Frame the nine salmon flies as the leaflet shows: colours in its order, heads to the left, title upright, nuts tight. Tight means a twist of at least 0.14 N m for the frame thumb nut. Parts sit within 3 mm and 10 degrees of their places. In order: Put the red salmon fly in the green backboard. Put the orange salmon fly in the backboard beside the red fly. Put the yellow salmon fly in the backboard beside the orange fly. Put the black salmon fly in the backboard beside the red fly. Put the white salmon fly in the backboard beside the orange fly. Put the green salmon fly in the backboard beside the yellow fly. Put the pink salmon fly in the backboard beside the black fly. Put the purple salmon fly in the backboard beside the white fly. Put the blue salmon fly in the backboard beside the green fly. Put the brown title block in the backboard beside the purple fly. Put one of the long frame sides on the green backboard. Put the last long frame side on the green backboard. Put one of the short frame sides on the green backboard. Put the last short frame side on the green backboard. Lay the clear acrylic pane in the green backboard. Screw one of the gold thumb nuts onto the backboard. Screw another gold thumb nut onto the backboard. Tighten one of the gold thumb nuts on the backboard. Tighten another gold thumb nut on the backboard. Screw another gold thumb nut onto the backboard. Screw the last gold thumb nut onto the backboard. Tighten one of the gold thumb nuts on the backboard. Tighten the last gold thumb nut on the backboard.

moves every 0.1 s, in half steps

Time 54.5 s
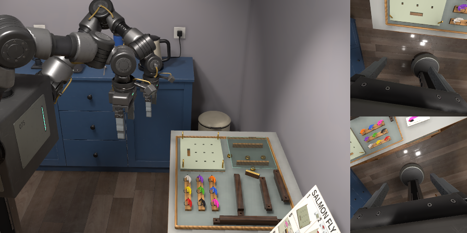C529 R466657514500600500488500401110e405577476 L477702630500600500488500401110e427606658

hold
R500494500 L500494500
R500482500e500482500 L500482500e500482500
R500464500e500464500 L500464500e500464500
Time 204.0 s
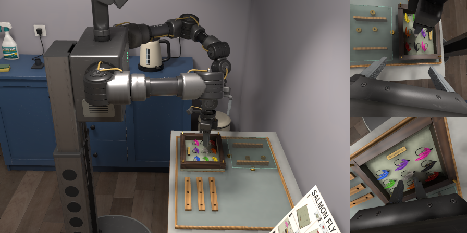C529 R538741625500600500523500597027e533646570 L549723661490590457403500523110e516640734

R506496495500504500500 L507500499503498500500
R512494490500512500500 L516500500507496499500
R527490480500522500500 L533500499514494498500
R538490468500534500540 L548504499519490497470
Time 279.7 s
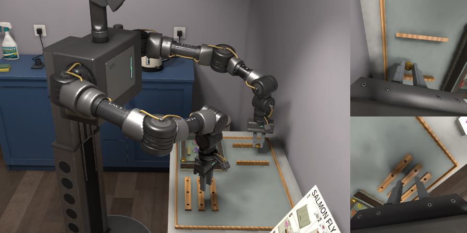C529 R533738545500600500444500417034e491656504 L596744626500600499401500513020e554655665

R497500497
hold
hold
hold
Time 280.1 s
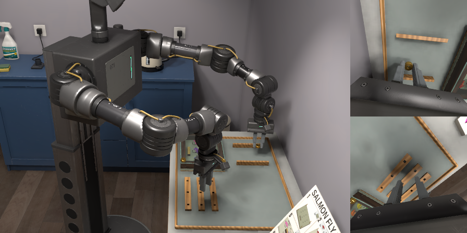C529 R533738544500600500444500417034e491657504 L596744625500600499401500513020e554655664

R498500504500480500500e504480502 L495488504500494500500e506482508
R496500508500458500500e509458505 L488476507500488500500e506468523
R495500512500434500500e515436511 L477460516500476500500e508456543
R493498516500418500500e513442515 L464456525500464500500e506450557
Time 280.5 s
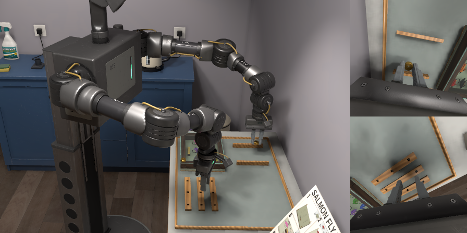C529 R532738545500600500466500406034e493650505 L594740626501600500400501505020e555650668

R493498519500400500500e511458517 L450464537500450500500e502452571
R491500523500390500500e510474518 L435478544501440502500e501464575
R491500526500386500500e511478517 L422492553500426503500e494474583
R488500529500384500500e511478519 L413498558500416503500e492486590
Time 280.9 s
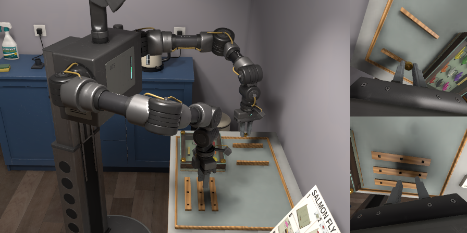C529 R531738550500600500545500411034e495643508 L580735636501600500409501459020e555643683

R487500532500384500500e512476524 L408500562500412503500
R486500533500384500500e511484522 L410498560500414503500e484502584
R487500534500386500500 L417500557500420503500
R486500536500384500500 L426500549500428500500e483496561
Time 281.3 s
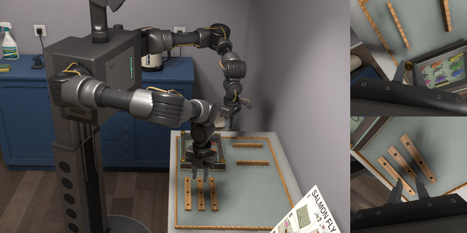C529 R528738556500600500591500459034e497640513 L565735646500600500440500420020e551642700

R486502536500384500500 L438500539500440500500e486496548
R487500537500384500500 L452500530501454502500
R485502538500384500500 L468500521500468503500
R485500538500384500500 L480500514500480503500
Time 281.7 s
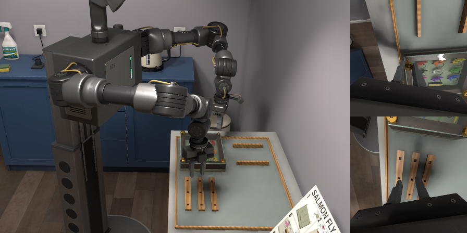C529 R525738563500600499593500536034e500636519 L555735653500600500470500405020e549642707

R484500540500384500500e511474538 L491500505500490500500
R484500540500384500500e512474545 L497500503
R484500540500382500500e510476543
R484500540501382502500e509478542 L500498500
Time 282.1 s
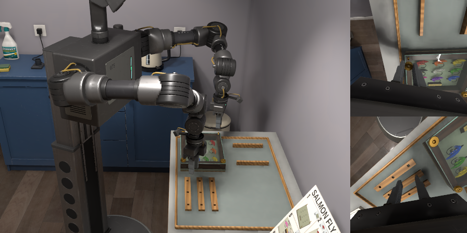C529 R522738572500600499531501595034e502631527 L554735654500600500474500403020e548643708

R485500541501384502500e509480545
R484502540500384500500e508482543
R484502540502384499500e507498536
R484500537500384500500e505510519
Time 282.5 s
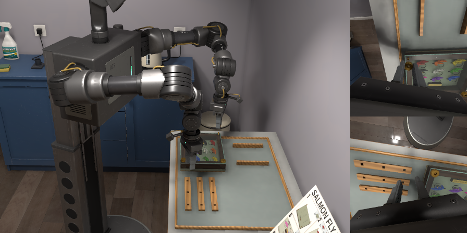C529 R519739580500600500454500589034e503628536 L554735654500600500474500403020e549643708

R487500537500386500500e505510519
R486502536500384500500e505506525
R486502536500384500500e505508525
R486500536500384500500e505510525
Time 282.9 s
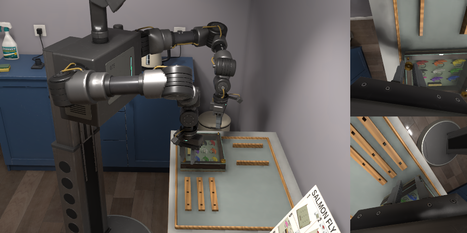C529 R516739587500600500405500530034e504630540 L554735654500600500474500403020e549643708

R486500533500384500500e504516515
R489500530500384500500e504508523
R489502527500382500500e503510516
R491500526500384500500e502502522
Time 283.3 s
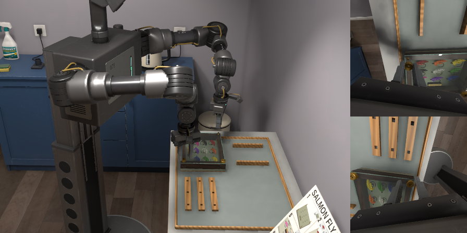C529 R514739592500600500407500463034e505632544 L554735653500600500474500403020e549642708

R490500522500392500500e502510512
R491500518500404500500e502506514
R495502512500422500500e501500510
R496500508500440500500e500494516
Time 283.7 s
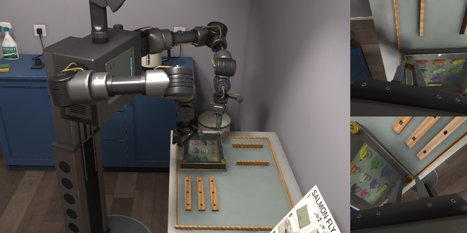C529 R513739596500600500450500414034e505633547 L554735654500600500474500403020e548643708

R498500504498466501500
R497498503500486500500
R500500500500498500500
hold
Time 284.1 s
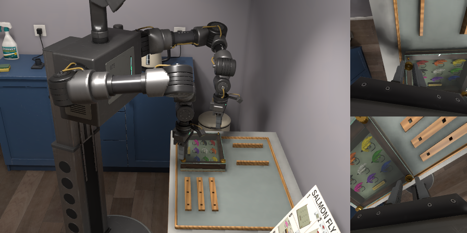C529 R513739597500600500464500407034e505632548 L554735654500600500474500403020e548643708

hold
hold
hold
R500512500 L501516502
R500522497 L504532502
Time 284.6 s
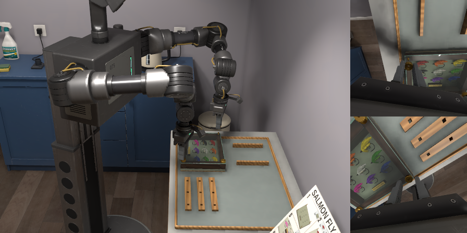C529 R513740597500600500463500407034e505633548 L554736654500600500474500403020e549643708

R500528497 L503540500
R502522499 L502534499500504500500
R500514500 L500524500500526500500
L500514500499548498500
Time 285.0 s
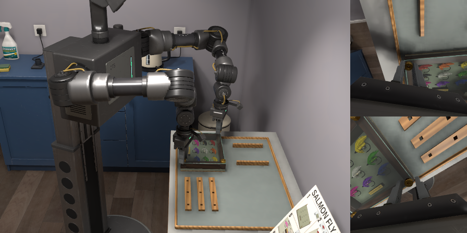C529 R513744596500600500463500407034e506636549 L555743654500600500464500407020e549647707

L497510500499562498500e502496493
R500500500500500500466 L497510500500562500500
R500500500 L500506500500542500500
hold
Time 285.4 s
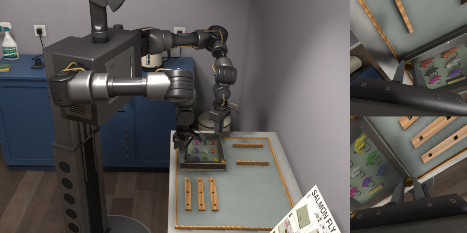C529 R513745596500600500463500407021e506636549 L554745654500600500435500424020e549647707

hold
R500500500500508500500 L499500498500508500500
R500500500500546500500e501520483 L499500498500546500500
R500500500500592500500e501548470 L499500498500590500500
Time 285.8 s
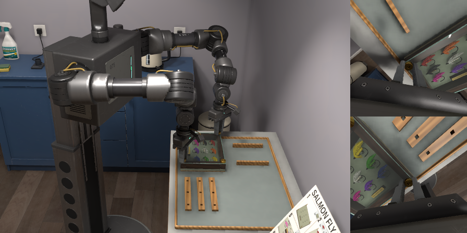C529 R513745596500600500447500415021e506638548 L554745654500600500421500438020e549647706

R500500500500620500500 L499502498500618500500
R498500501500626500500 L499502498500624500500
R498500501500624500500 L500502500500626500500e502488496
R498500501502624499500e498522488 L500502500500626500500
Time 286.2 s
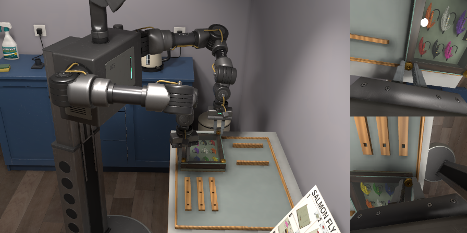C529 R513745596500600499401500483021e506646544 L554745654500600500401500517020e549645706

R500500500502626499500 L500502500500626500500
R501500502500626500500 L500502500499626498500
R501500502500626500500e498522491 L500502500499624498500e505488493
R501500502500626500500e498514494 L500502500500626497500
